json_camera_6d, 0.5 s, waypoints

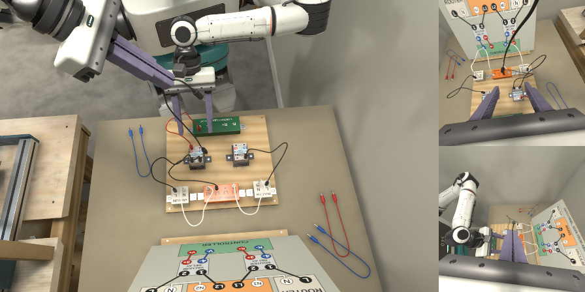R -97 -119 501, 64 31 70, -10 94 -33, 2. L -67 -49 785, 6 83 55, -100 8 -1, 70. Base. Camera 930, -2 -40 -91
{"right": {"position": [-0.097, -0.119, 0.501], "rotation": [0.763, -0.142, -0.631, -0.098, 0.939, -0.330], "gripper": 0.002}, "left": {"position": [-0.067, -0.049, 0.785], "rotation": [0.048, 0.547, -0.836, -0.997, 0.076, -0.007], "gripper": 0.070}, "base": [0.000, 0.000, 0.000]}

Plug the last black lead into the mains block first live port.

{"right": {"position": [-0.069, -0.108, 0.491], "rotation": [0.693, -0.331, -0.640, 0.066, 0.914, -0.401], "gripper": 0.000}, "left": {"position": [-0.067, -0.049, 0.785], "rotation": [0.048, 0.547, -0.836, -0.997, 0.076, -0.008], "gripper": 0.070}, "base": [0.000, 0.000, 0.000]}
